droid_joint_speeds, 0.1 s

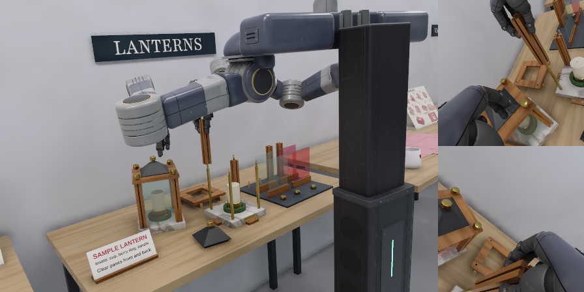R joints -12 74 -63 75 34 -97 62, 502 141 345, -3 -2 -100, 99 16 -4, 19, tips 14 33 126, 22 67 125, 3 67 124, -10 40 66, -21 39 59. L joints 94 81 -84 109 96 -63 -19, 411 341 325, 0 -1 -100, -85 52 0, 62, tips 15 -8 125, 24 -85 125, 6 -85 126, -10 -40 66, -21 -39 60. Torso joints 694. Base. Camera -669 716 591, 86 -46 -23, -49 -87 -8

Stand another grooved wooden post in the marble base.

[0.00, -0.05, -0.02, 0.02, -0.03, 0.02, 0.03, 0.96, 0.000, 0.000, 0.000, 0.000, 0.000, 0.000, 0.000, 0.000, 0.000, 0.000, 0.000, 0.000, 0.000, 0.000, 0.000, 0.00, 0.00, 0.00, 0.00, 0.00, 0.00, 0.00, 0.35, 0.000, 0.000, 0.000, 0.000, 0.000, 0.000, 0.000, 0.000, 0.000, 0.000, 0.000, 0.000, 0.000, 0.000, 0.000, 0.000, 0.000, 0.000, 0.00]
